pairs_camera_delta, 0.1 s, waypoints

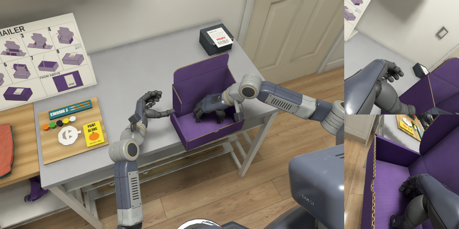R 144 21 1062, 2 56 83, -99 -11 10, 58, tips 15 10 124, 22 84 125, 4 83 125, -12 84 122, -27 85 109. L -28 -42 943, 82 -29 49, 53 70 -48, 70, tips 16 0 124, 21 -86 125, 4 -85 125, -13 -86 121, -27 -88 109. Base. Camera 1715, -2 -56 -83

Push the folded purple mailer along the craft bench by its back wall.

R: position x=-5 y=-3 z=-5 rotation rx=+0.0 ry=+0.2 rz=+0.2 grip=-2 thumb thumb_x=+0 thumb_y=+1 thumb_z=+0 index index_x=-1 index_y=-1 index_z=+0 middle middle_x=+0 middle_y=+0 middle_z=+0 ring ring_x=+0 ring_y=+0 ring_z=+0 little little_x=+0 little_y=+0 little_z=+0 | L: position x=-21 y=+10 z=-7 rotation rx=-0.2 ry=-4.1 rz=+6.4 grip=-6 thumb thumb_x=+0 thumb_y=-7 thumb_z=+0 index index_x=+0 index_y=-1 index_z=+0 middle middle_x=+0 middle_y=+0 middle_z=+0 ring ring_x=+0 ring_y=+0 ring_z=+0 little little_x=+0 little_y=+0 little_z=-1 | base forward=+0 left=+0 turn_left=+0.0
